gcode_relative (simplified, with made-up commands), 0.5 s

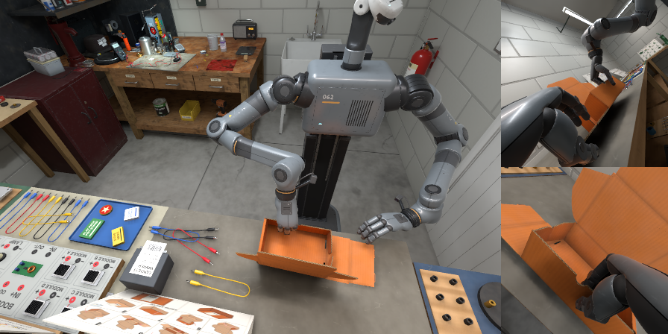R 453 -162 92, -25 0 -97, 96 11 -24, 0, tips 17 39 122, 24 53 125, 6 51 124, -13 48 121. L 436 105 63, 31 -62 -72, -34 64 -69, 41, tips 17 -18 124, 26 -76 125, 6 -76 124, -15 -76 121. Base. Camera 920 -190 831, -70 -15 -70, -16 99 -4

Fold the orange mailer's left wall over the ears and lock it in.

T1 G91 G1 X-0.1 Y-0.1 Z0.4
T1 M100 (index) 0.0 -1.2 -0.7
T2 G91 G1 X52.5 Y-5.0 Z-13.3 A-1.1 B-0.8 C1.3 S42.0
